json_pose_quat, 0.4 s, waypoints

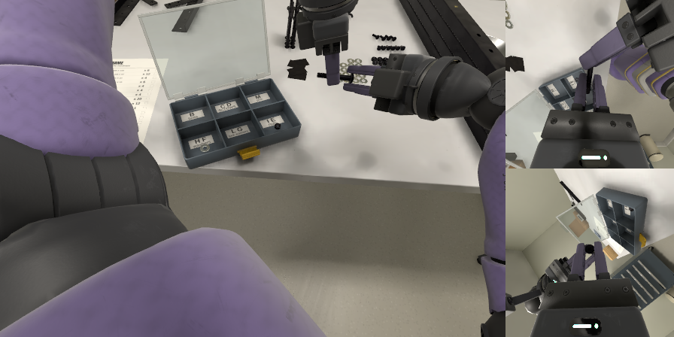R 427 193 166, 6 90 -43, -44 -36 -82, 14. L 406 220 171, 19 -23 -95, -76 -65 0, 10. Camera 110 56 404, 34 41 -85, 76 -65 0
{"right": {"position": [0.427, 0.193, 0.166], "rotation": [0.525, -0.820, 0.208, 0.096], "gripper": 0.014}, "left": {"position": [0.406, 0.220, 0.171], "rotation": [0.064, 0.899, -0.410, 0.138], "gripper": 0.010}}

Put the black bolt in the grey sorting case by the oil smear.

{"right": {"position": [0.426, 0.193, 0.166], "rotation": [0.525, -0.819, 0.210, 0.096], "gripper": 0.034}, "left": {"rotation": [0.064, 0.899, -0.411, 0.138], "gripper": 0.000}}
